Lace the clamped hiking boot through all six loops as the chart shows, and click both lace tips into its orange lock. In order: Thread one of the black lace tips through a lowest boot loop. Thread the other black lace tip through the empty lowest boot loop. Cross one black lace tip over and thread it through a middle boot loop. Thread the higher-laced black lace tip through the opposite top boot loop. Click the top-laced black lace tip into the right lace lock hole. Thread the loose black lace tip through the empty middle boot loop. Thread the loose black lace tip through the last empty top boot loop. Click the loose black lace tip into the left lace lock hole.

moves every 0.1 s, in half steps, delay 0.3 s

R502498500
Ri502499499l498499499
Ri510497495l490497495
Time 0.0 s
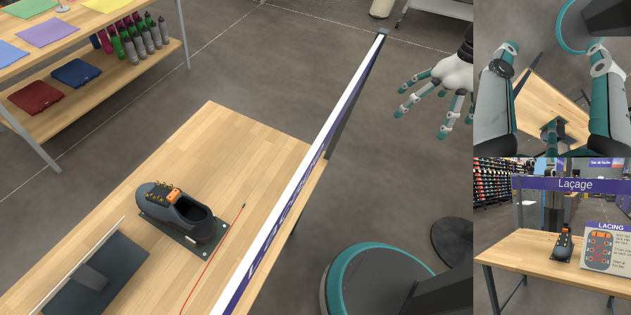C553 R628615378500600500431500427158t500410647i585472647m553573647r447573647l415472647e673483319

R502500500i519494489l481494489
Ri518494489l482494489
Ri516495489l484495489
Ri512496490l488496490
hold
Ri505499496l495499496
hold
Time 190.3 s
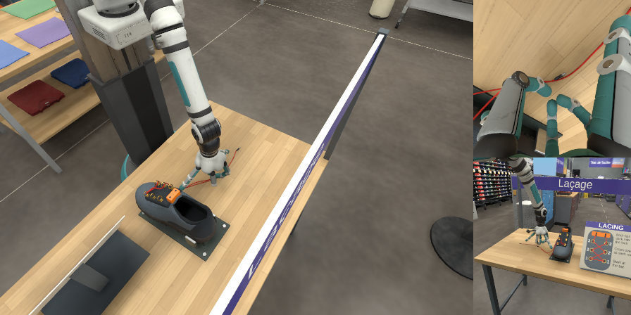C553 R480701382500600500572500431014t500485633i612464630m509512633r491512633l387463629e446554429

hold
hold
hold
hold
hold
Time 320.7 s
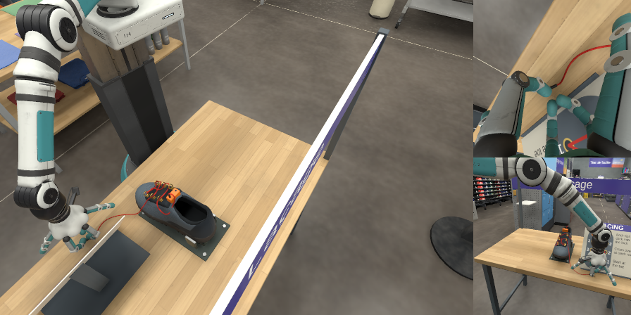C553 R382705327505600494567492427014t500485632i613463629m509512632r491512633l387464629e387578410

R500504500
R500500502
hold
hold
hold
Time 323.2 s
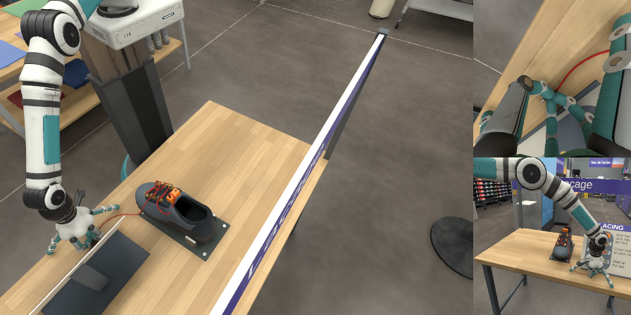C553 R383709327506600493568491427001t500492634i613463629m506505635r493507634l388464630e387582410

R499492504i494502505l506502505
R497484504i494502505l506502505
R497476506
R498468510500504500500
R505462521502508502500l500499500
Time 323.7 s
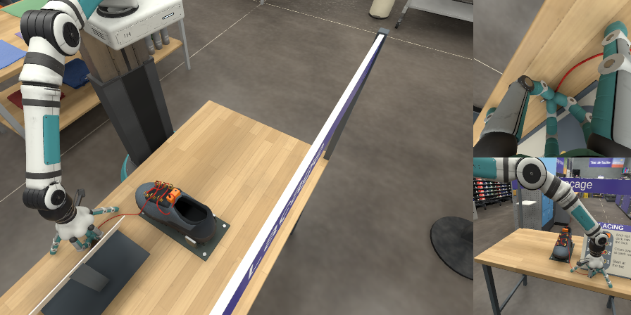C553 R383709327506600493568491427001t500492634i607465634m506506634r493507634l393466635e387581410

R513456530504510503500
R518450537506514503500i500500499l498499498
R520446542507516505500
R520450540507514505500i499500500
R517458533506510503500i497501502
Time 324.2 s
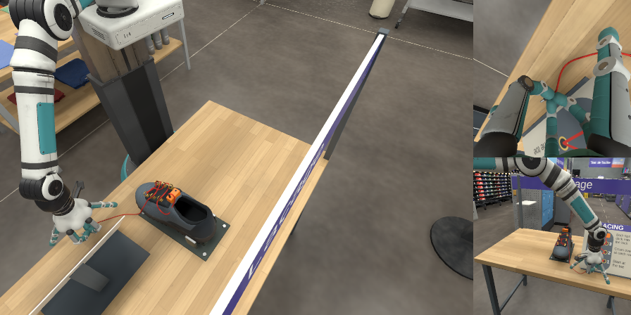C553 R384701331504600494564493424001t500492634i602467639m506506634r493507634l398467638e388569410

R510470524504508503500
R506480515502506502500
R503490509
hold
hold
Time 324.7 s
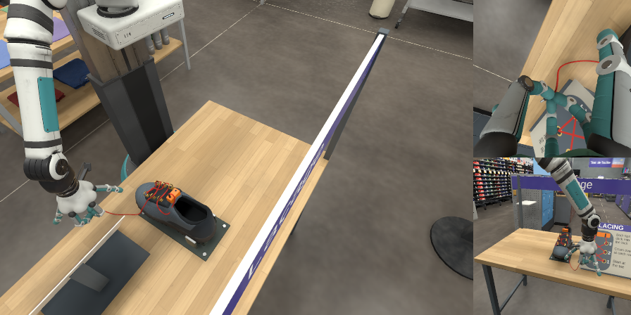C553 R388689340500600499555499416001t500492634i599468640m506506634r493507634l401468640e392554413

hold
R503494505501502496500
R509488505501506492500
R517478505500514488500
R525468506499520482500
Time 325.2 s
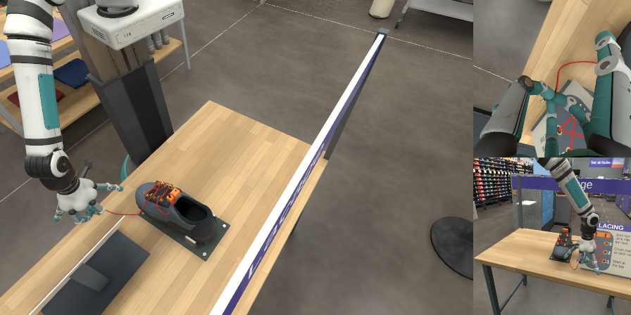C553 R389688341500600499554499416001t500492634i598468641m506506634r493507634l401468640e392553413

R533458507498524473500
R539452510499528467500
R541450510499532465500
R543450511499534465500
R547450507499534465500
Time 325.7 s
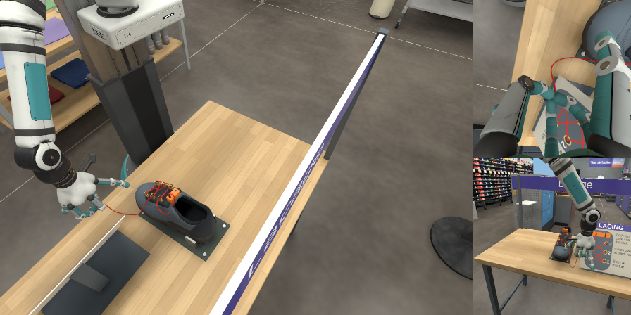C553 R396681342517598497538491408001t500492634i598468641m506506634r493507634l401468640e391548415

R552454504499532465500
R559462501497532465500
R565470496498534463500
R569476497500534464500
R571480501502532464500
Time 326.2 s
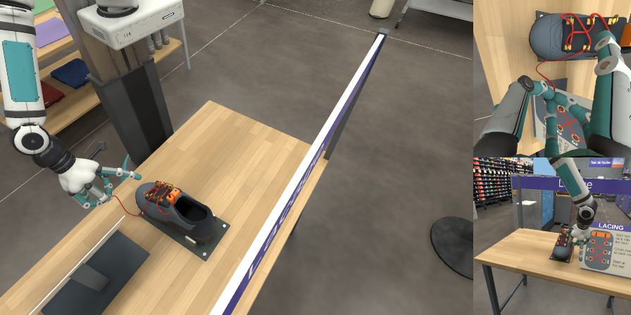C553 R410668343544589487504484401001t500492634i598468641m506506634r493507634l401468640e389538419

R571490515503534466500
R570500529507534469500
R570500541509534471500
R572494546508536473500
R571488537508534477500
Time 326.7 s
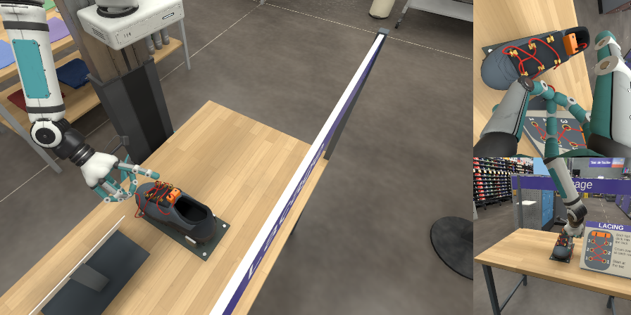C553 R429664343563572471468490406001t500492634i598468641m506506634r493507634l401468640e392535421

R567484525505530481500
R557486511500524484500
R544492501498518490500
R529504494499510494500
R519514493
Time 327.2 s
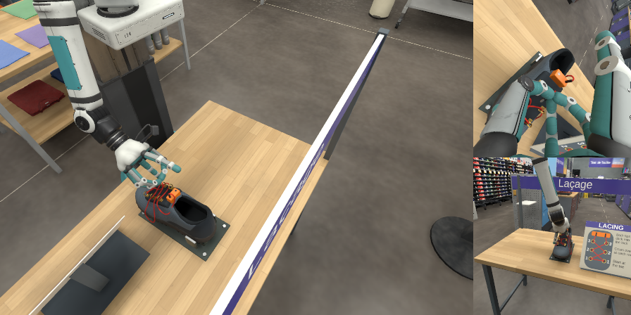C553 R448661351566561456441506420001t500492634i598468641m506506634r493507634l401468640e402532423

R511516494
R507514497498500500500
R504506499
hold
hold
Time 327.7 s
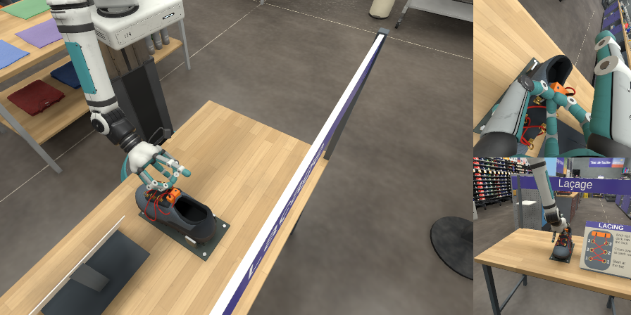C553 R455664350565558451436508423001t500492634i598468641m506506634r493507634l401468640e407534422

R497498504
hold
hold
hold
hold
hold
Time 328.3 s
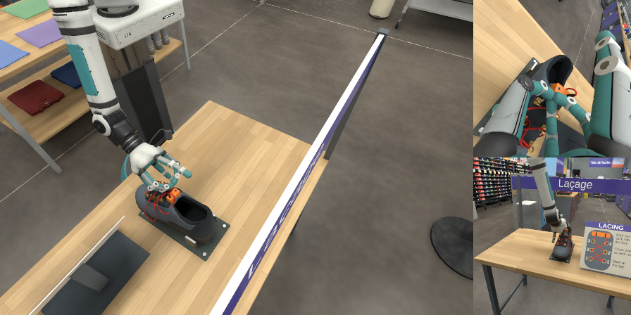C553 R455665349565558451436507423001t500492634i598468641m506506634r493507634l401468640e408535421

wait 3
R500500502498498502500
R500502502497496504500
R498504502499494508500
R497506504498492512500
R497506506501492518500
R499506506505490523500
R499504506504490525500
R497502506504490525500
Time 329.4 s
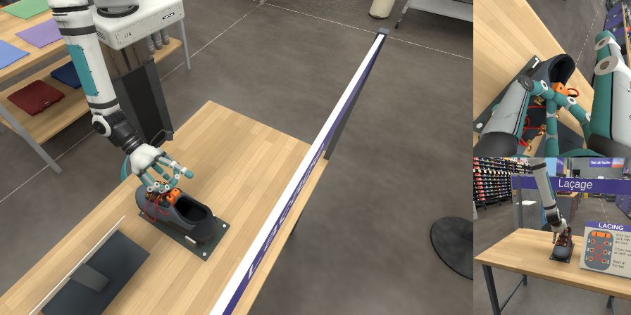C553 R455666350564561453439503421001t500492634i598468641m506506634r493507634l401468640e408535421

R497502506506492525500
R495502505506494523500
R495502505507496519500
R493502505508498515500
R493502505506500511500r504495496
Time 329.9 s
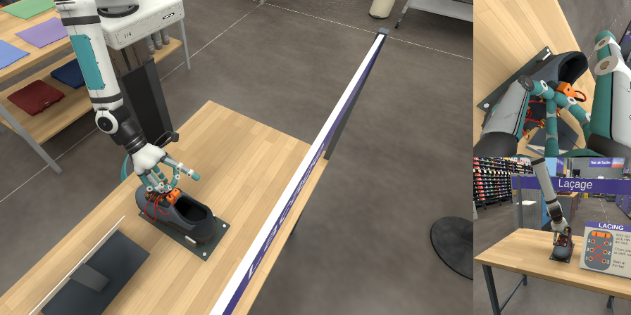C553 R454668351554574460446494416001t500492634i598468641m506505634r493507634l401468640e411532424

R493502505505500507500
R495500505
hold
hold
R498498502
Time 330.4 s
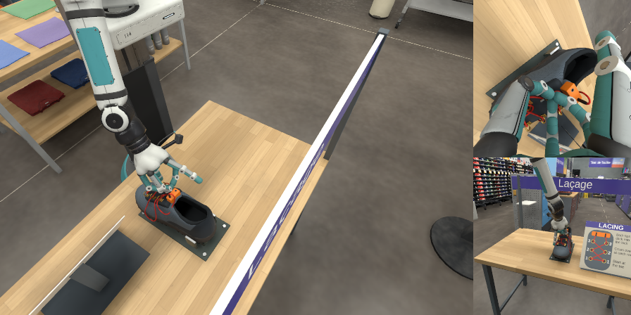C553 R453669351543584466450491414001t500492634i598468641m507505634r495508634l401468640e413530425

hold
hold
hold
R500498502
hold
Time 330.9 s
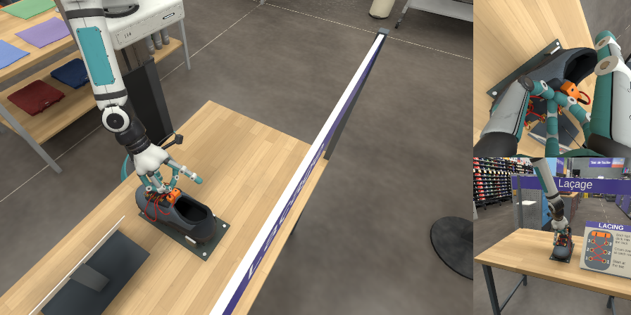C553 R453669351543584467450491414001t500492634i598468641m506505634r495508635l401468640e413530425

hold
hold
Rl497499498
Rt500503497i502499499m497499497r502497497
Rt500499498i508497494m499503498r499500498l490497492
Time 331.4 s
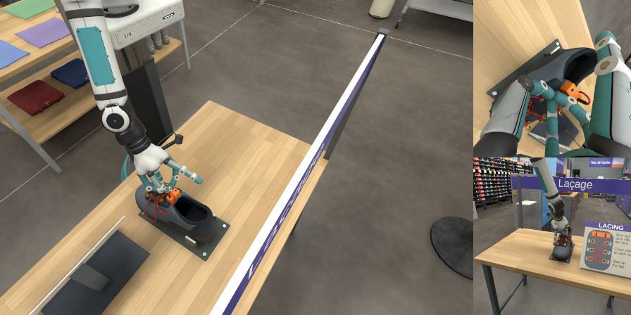C553 R453669351543584467450492414001t500492634i598468641m506505634r495508635l401468640e413531425

Rt500494499i512496491m502506499r497503498l493498494
Rt500493499i512496491m502507499r497504498
Ri509497493l496499497
Rm501503500r498502500
hold
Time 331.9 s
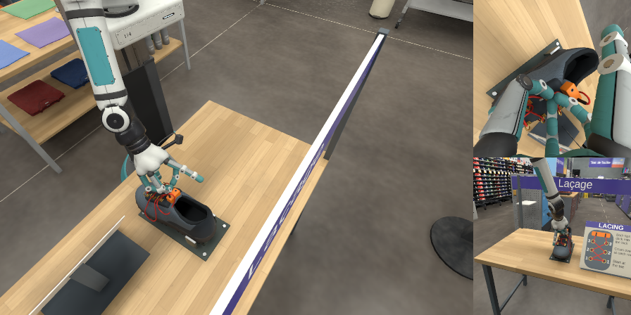C553 R453669351543584467450492414007t500489633i606465635m508508633r493509633l395466636e413531425

Rl496499497
Rl496499496
R497498504l496499496
R499496504l496498496
Rl497499497
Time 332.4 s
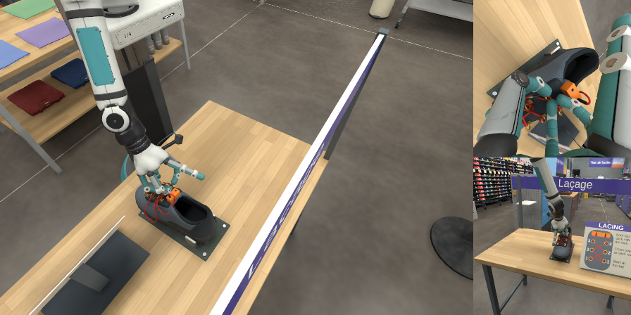C553 R453669351543584467450492414014t500485633i613463629m509512633r491512632l392465633e413531425

R502496502
hold
Rr501500500
hold
hold
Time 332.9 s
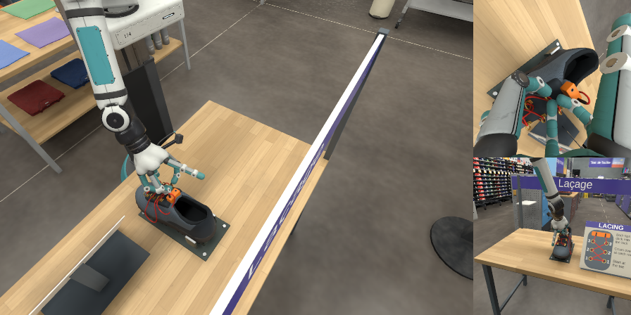C553 R453669351543584467450492414015t500485633i613463629m509512633r491512633l387464629e413530426

hold
hold
hold
R495492503
R491486507504504501500
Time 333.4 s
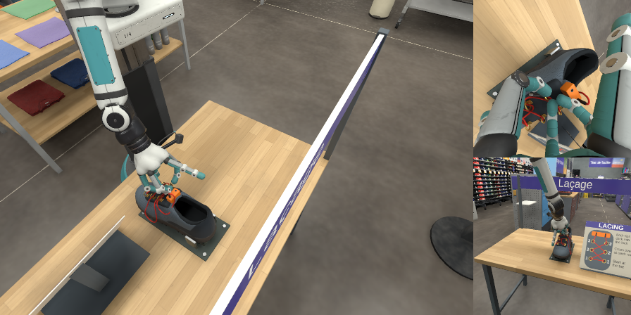C553 R453669351543584467450492414014t500485633i613463629m509512633r492512633l387464629e413530426

R491486509512512502500
R493492509520520503500
R495496509521524507500
R495498509519526509500
R495500507515526508500
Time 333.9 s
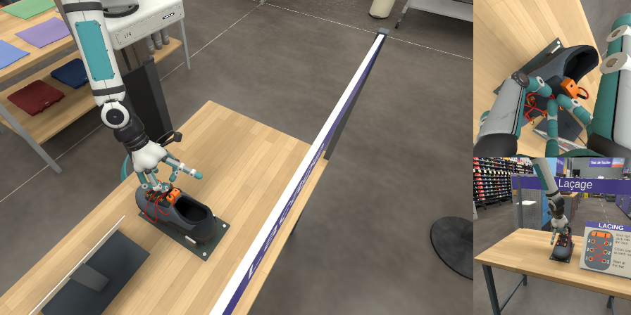C553 R452667352540586469445496417014t500485633i613463629m509512633r492512633l387464629e413528427

R496502510513528510500
R496504510510528512500
R495504509506528511500
R495504509504530511500
R497504508503530509500
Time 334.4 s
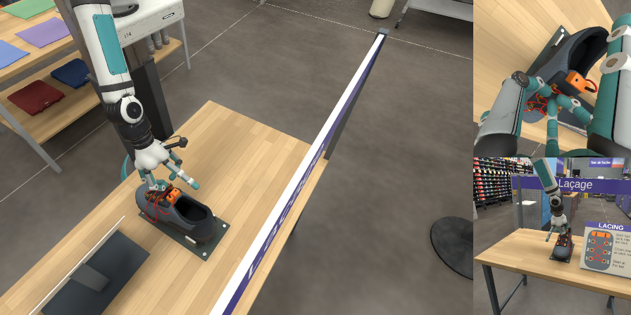C553 R450668354526593474426502433014t500485633i613463629m509512633r492512633l387464629e416527428

R499506508501528508500
R499508506497528506500
R499508504495528503500
R499508504493526503500
R499506504494522501500
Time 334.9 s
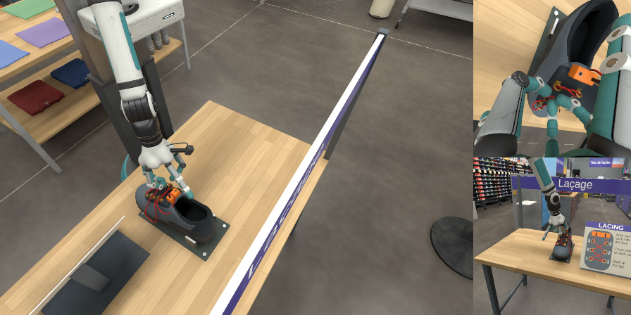C553 R449669356511595472411497454014t500485633i613463629m509512633r492512633l387464629e421527430

R500502502496516499500
hold
hold
hold
hold
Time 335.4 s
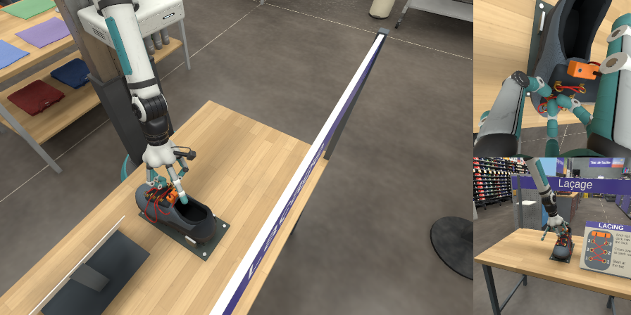C553 R450671356505594467404495472014t500485633i613463629m509512633r492512633l387464629e424528430

hold
R498500502
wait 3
R500500500
R500502500498502500500
R500502500
R500502500498500498500
R500502500498500498500
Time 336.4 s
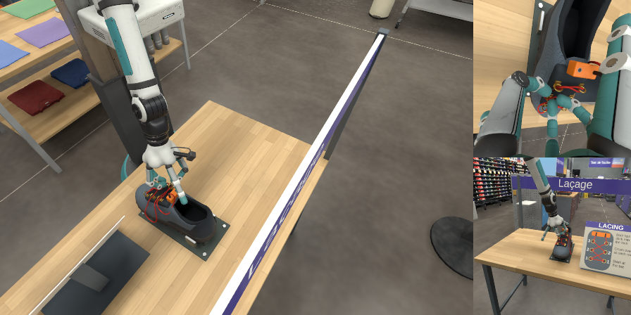C553 R449672356505594467404495472014t500485633i613463629m509512633r492512633l387464629e424529430

R500502500
R502502500498502500500
R502502500
R500502500498500498500
R500502500498500498500r499500500
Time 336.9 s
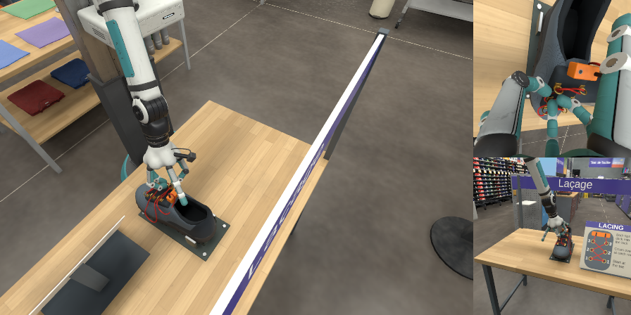C553 R450673355505594465404495473014t500485633i613463629m509512633r492512633l387464629e424529430

hold
hold
hold
R500502500499502504500
R500500500499502506500r498500502
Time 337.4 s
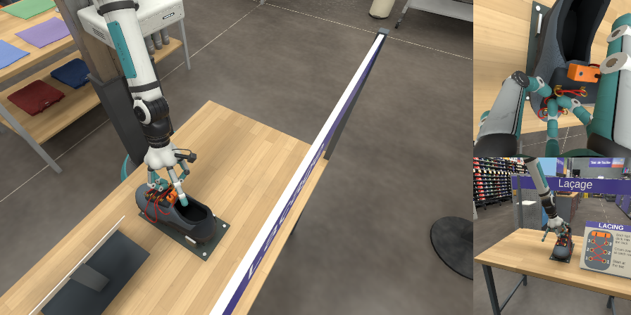C553 R450673355506593464404496474014t500485633i613463629m509512633r492512632l387464629e425530429

R500500502499502508500
R500500502498504512500r498500502
R500500502498504512500
R500500500499502508500r498500501
hold
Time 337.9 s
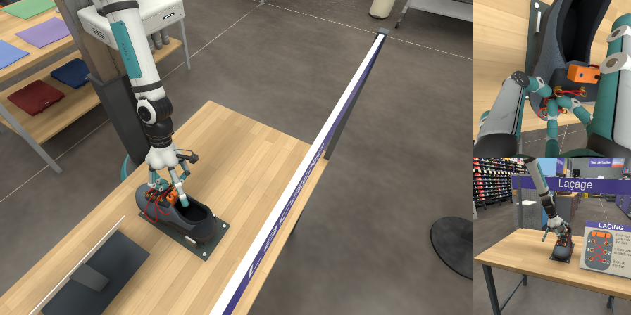C553 R450673355502593464404492475014t500485632i613463629m509512633r492512633l387464629e426530430

Rr499500500
Rt500499502
hold
Rr500501499
Rr501500499
Rt500500502m499498500r503498500
Rt500504501m497496500r504496500
Rm497496500
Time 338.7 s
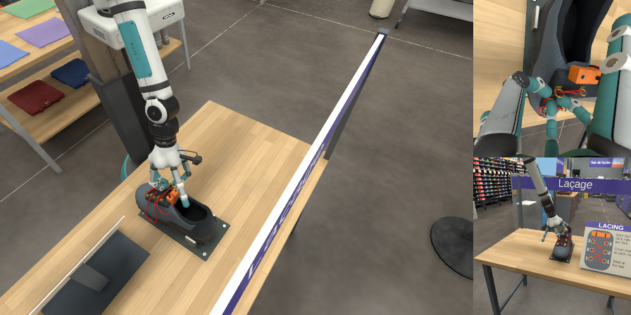C553 R450673355495593463404486477014t500486632i613463629m509512633r490512633l387464629e428531430

R496500499t500504501m497496500r504495500
Rt500504501m497495500r504495500
Rt500504501m496495500r504495501
Rt500500499m498499498r502498498
Rt500502497i498501501m497497495r503496494l503501503
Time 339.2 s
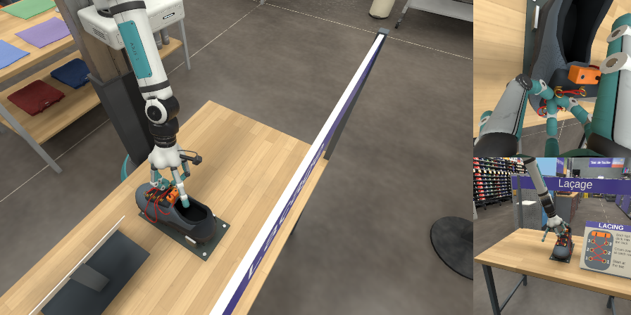C553 R450673355495593463404486477004t500491632i613463629m507509634r493508634l387464629e428531430

Ri496501504l505501504
Rt500502499i494502505r503497496l506502505
Ri494502505l506502505
Ri494502505l506502504
Ri494502505l505502504
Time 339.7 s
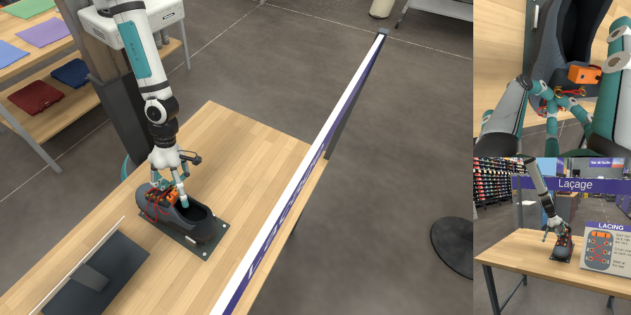C553 R450674355495593463404486477004t500491631i610464631m507508634r494508634l390464632e428531430

Ri494502504l505502504
R497498504
R495496509i498501501l505501503
R492494515i498501501r502497497
R491494519i499500500m497498498l501500501
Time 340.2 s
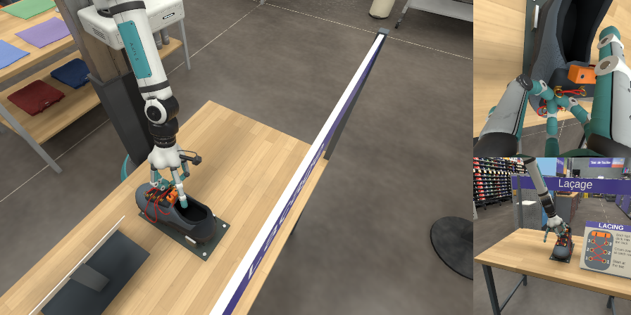C553 R450673355495593463404486477004t500491632i601467639m507508634r494508634l398467638e428531430

R491496519i501500500l498500499
R492498515i502499499r503497497
R495498509l499500499
R497498504
hold
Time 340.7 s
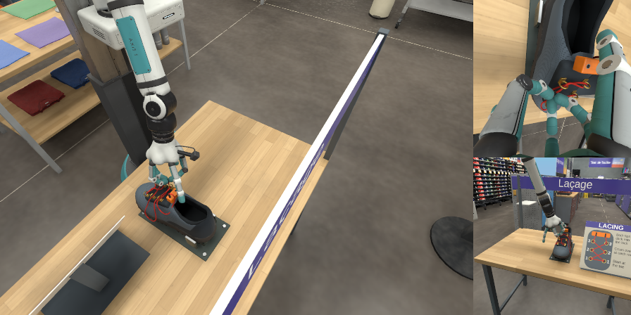C553 R448673359495593463404486477004t500491632i600468639m507508634r494508634l400468639e428529432

hold
R499492506t500503498i499500500m496496497r504496496l501500501
R500486514t500504497i496501502m496496496r504495496l505501503
R500476528502498500500i494502503l506502504
R498472540504496499500i493502504l507502504
R494478550508498499500i494502503l507502504
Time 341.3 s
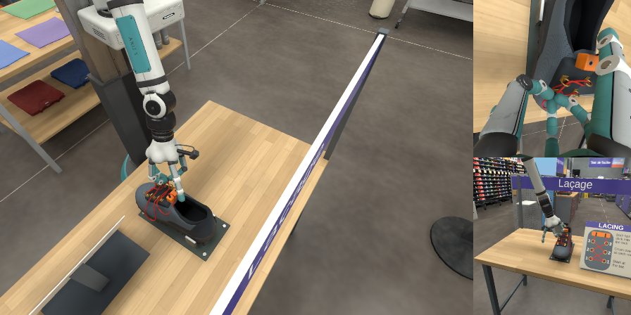C553 R448672360495593463404486477004t500491632i600467639m507508634r494508634l399468639e427528432

R489488555512500502500i495502503
R487496557514500504500
R487500559515500504500
R489506559517502505500i498501501l502501501
R489510557517504505500r504495495
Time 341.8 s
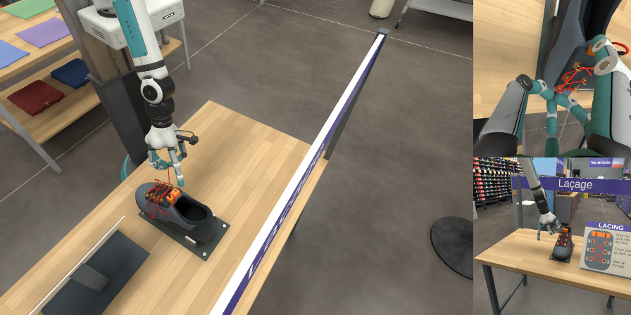C553 R447667370496595468404487474003t500491632i592470643m507508634r494508634l408470644e426521438

R491514555515504504500
R491518555515504504500
R493522556514502502500
R494524554512500500500
R492526553510500500500
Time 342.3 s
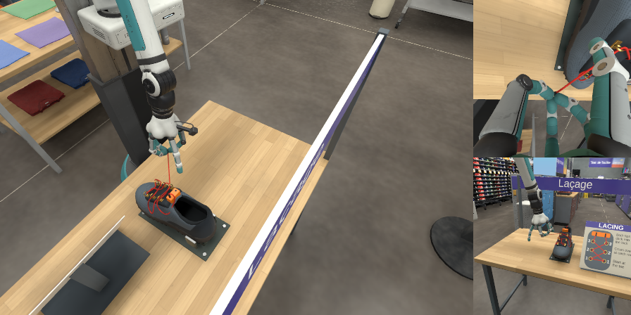C553 R445669386491598482404486474003t500491632i590471645m507508634r494508634l411471645e427519440

R492528551508500499500
R494526550508500499500
R495524546508500499500
R495518534506500499500
R495512521
